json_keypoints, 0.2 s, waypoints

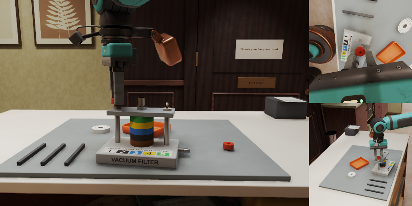R 763 17 143, 0 0 -100, 99 -14 0, 26. Base. Camera 218 211 231, 87 -47 -17, -47 -88 0
{"arm": {"points": [762.4, 16.8, 263.0, 740.1, 19.8, 142.9, 785.4, 13.5, 143.0]}, "base": [0.0, 0.0, 0.000]}

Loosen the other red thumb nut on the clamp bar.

{"arm": {"points": [761.7, 17.0, 262.6, 753.4, 12.0, 142.6, 770.5, 22.3, 142.7]}, "base": [0.1, 0.1, 0.000]}
